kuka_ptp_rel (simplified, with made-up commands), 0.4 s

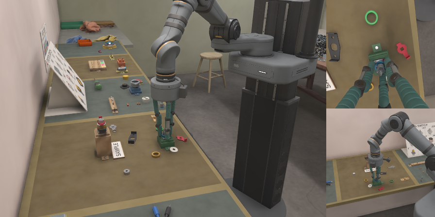R joints 24 -38 49 94 -12 43 -92, 600 28 46, 0 0 -100, -100 -7 0, 27. Torso joints 817. Base. Camera 1226 772 562, -58 -71 -40, -77 64 0

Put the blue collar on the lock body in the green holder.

PTP_REL {A1 -0.05, A2 0.07, A3 0.18, A4 -0.15, A5 0.03, A6 -0.06, A7 0.01}
GRIP(41.7)
